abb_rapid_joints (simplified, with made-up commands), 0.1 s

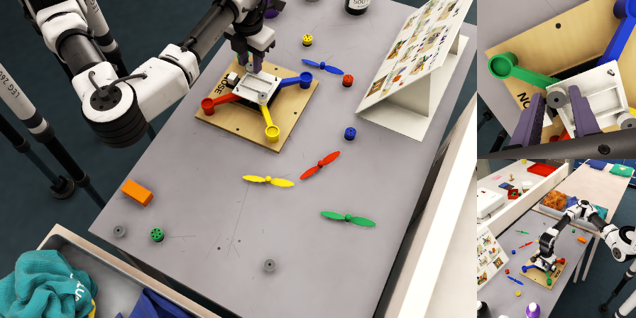R joints 37 93 -88 125 94 -90 8, 599 169 86, 1 0 -100, 98 -18 1, 30. Torso joints 536. Base. Camera 965 -440 896, -29 40 -87, 87 48 -7
MoveAbsJ [37.1,93.4,-87.6,124.6,93.9,-90.2,8.1], v10, fine, tool0;
g_MoveTo 30.1;
Set_torso [536.3];
Set_base [0.0,0.0,0.0];

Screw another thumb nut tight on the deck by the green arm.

MoveAbsJ [37.1,92.9,-87.3,124.6,93.5,-90.6,0.4], v20, fine, tool0;
g_MoveTo 0.1;
Set_base [0.2,0.0,0.0];
